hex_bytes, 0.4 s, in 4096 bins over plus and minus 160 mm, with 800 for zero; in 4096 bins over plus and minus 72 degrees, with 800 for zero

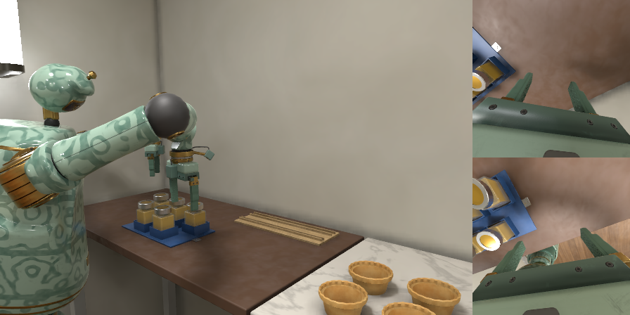R -158 279 1032, 1 100 0, 60 -1 -80, 110. L -355 279 1533, 0 100 0, 4 0 100, 72. Base. Camera 435, 0 14 99, 100 2 0

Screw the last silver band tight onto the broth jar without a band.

7FC80F80180080080000080080080080080080058E800800800
